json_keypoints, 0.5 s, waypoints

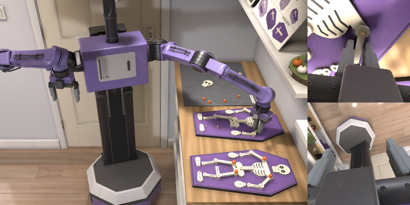R 343 -267 286, 0 0 -100, -38 -93 0, 94. L 519 630 35, 1 0 -100, 88 47 1, 19. Base. Camera 1624 -211 1146, -78 21 -59, 27 96 -1
{"right": {"points": [343.0, -267.3, 406.4, 364.8, -214.6, 286.4, 321.6, -320.1, 286.4]}, "left": {"points": [517.9, 629.9, 154.8, 535.7, 639.2, 34.9, 501.6, 620.9, 34.7]}, "base": [0.0, 0.0, 0.000]}

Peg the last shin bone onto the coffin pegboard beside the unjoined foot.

{"right": {"points": [342.9, -267.3, 406.5, 364.6, -214.8, 286.4, 321.4, -320.3, 286.5]}, "left": {"points": [503.6, 633.9, 190.5, 524.1, 644.2, 70.5, 483.8, 622.5, 70.5]}}
